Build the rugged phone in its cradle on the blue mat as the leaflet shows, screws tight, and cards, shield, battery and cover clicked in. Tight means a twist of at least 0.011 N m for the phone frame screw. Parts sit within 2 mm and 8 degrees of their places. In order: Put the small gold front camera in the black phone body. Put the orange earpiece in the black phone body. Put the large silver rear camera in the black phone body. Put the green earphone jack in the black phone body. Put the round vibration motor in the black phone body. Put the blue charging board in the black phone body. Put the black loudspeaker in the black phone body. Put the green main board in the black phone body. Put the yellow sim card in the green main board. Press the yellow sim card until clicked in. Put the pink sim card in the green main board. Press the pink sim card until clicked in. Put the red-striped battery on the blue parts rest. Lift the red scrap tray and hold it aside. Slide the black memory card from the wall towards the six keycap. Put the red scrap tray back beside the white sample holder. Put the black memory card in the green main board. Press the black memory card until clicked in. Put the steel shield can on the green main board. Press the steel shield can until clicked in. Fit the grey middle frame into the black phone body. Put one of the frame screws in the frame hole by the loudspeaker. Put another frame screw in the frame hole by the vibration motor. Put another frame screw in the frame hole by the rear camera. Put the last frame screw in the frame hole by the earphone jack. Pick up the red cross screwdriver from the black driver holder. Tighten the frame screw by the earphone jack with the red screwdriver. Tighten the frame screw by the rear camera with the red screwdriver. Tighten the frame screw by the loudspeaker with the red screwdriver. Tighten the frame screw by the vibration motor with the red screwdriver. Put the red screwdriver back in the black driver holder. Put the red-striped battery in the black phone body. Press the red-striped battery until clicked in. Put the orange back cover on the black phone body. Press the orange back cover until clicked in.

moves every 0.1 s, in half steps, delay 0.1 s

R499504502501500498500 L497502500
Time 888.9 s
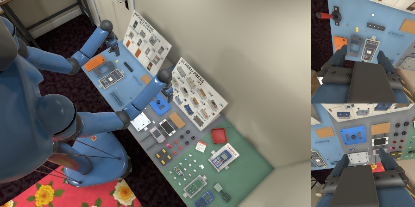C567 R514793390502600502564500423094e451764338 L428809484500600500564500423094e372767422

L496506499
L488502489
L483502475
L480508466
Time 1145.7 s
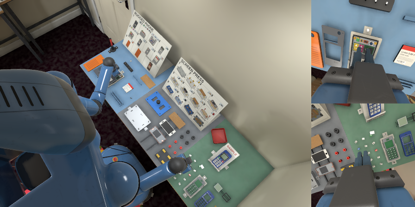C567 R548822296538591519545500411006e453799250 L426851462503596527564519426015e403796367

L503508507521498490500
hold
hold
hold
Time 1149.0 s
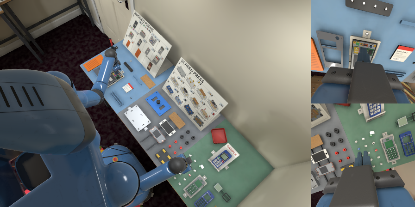C567 R548822296538591519545500411006e453799250 L428850464500600500562500421000e406789382

L498502499
hold
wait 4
L496500495
hold
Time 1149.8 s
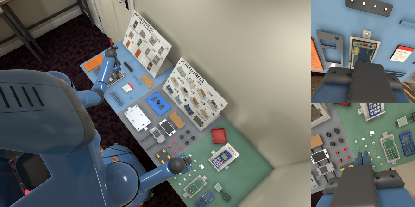C567 R548822296538590519545500411006e453799250 L428850464500600500562500421000e406789382

L497500498
hold
hold
R504506498499500502524 L498484496
R512510496498500503500 L497464493
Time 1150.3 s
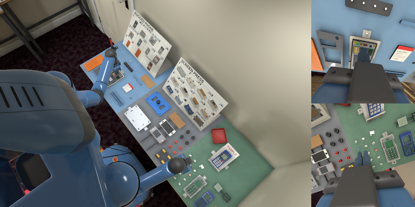C567 R548822296538591519545500411006e453799250 L428850464500600500562500421000e406789382

R523518494497500508500 L502456475500504500500
R537524496496500509500 L510454453500510500500
R551530496496500509500 L517466427498516499500
R563536496495500511500 L521482408498518499500
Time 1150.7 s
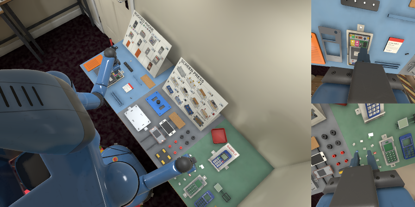C567 R555826296533593516545500411030e460800253 L430839457500600501558501418000e406791377

R573542496495500511500 L523492397500520500500
R577548496496498509500 L522498395499522502500
R568552495496500509500 L522502395497522501500
R553554497494500508500 L522502395498522499500
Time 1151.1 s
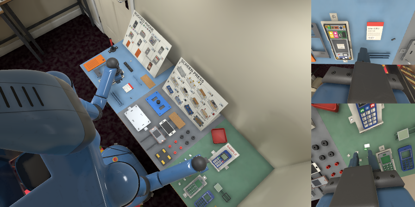C567 R572836296525596513545500411030e477799259 L436837435500600501544501410000e404797360

R531552497494500508500 L522502395498522499500
R514546497496500507500 L522502395498520499500
R505534496 L521504401498520499500
R499522497 L518504409498520499500
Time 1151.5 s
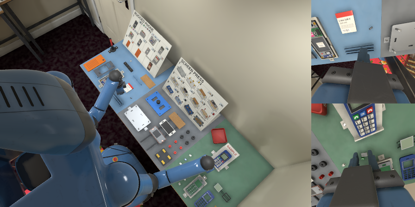C567 R578846296518598509545500411030e487797262 L442837412500600500529500404000e399800343

R497510498 L515502423498518499500
L511502440498512499500
L508504460
L504504476
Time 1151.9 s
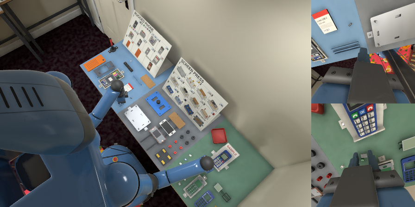C567 R578848296519598509545500411030e486797262 L446837397500600500518500402000e393800334

L499504487
L498504496500502500500
hold
hold
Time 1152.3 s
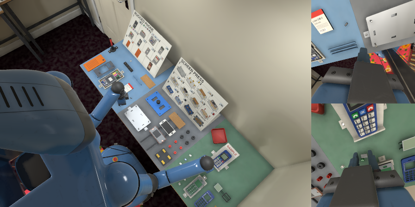C567 R578848296519598509545499411030e486797262 L446837395500600500518500402000e391800333

L497502498
hold
hold
R499500497
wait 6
R497508498
R495516497502500501500
R495526497
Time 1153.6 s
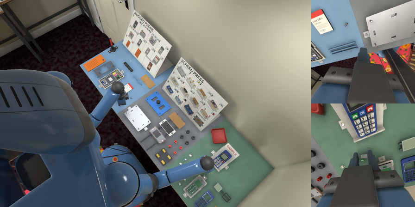C567 R579849296519598509545500411030e487797262 L446837395500600500518500402000e391800333

R495532497
R495530497
R497520498
R497510498
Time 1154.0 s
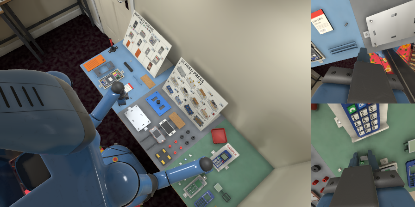C567 R578855296518598510545500411030e486797262 L446837395500600500518500402000e391800333

hold
hold
R497500498500500500492
hold
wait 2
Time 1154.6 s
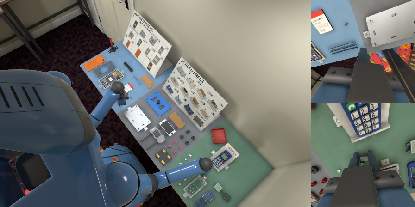C567 R578856296518598510545500411030e486797262 L446837395500600500518500402000e391800333

hold
hold
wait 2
R499486497 L492502502500494500500
R497466498 L484502506500490500500
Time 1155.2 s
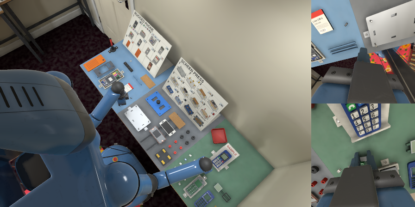C567 R578855296518598510545500411023e486797262 L446837395500600500518500402000e391800333

R491450503500504500500 L473502511500486500500
R481442511500506500500 L464504517500482500500
R463442526500514500500 L453504524500482500500
R444450540500524500500 L446504526500482500500
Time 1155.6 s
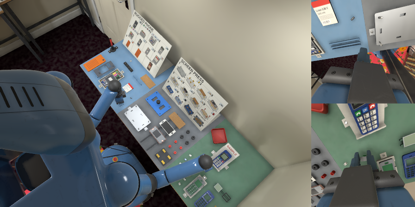C567 R575843298519598509542500409023e485797262 L440837399500600500530500405000e392799332

R431470553500532500500 L450502524500482500500
R423488557500538500500 L458502520500484500500
R422498559500542500500 L471504514500490500500
R419502559502542501500 L481504507502494501500
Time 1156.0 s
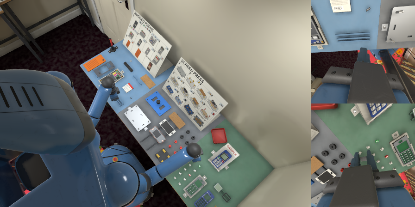C567 R560837309521598503517500401023e478799263 L431837404500600499541499409000e393799330

R419502559502542501500 L489502502
R421502557502542501500 L494502498500500500500
R421502560502542501500
R419502559500542500500
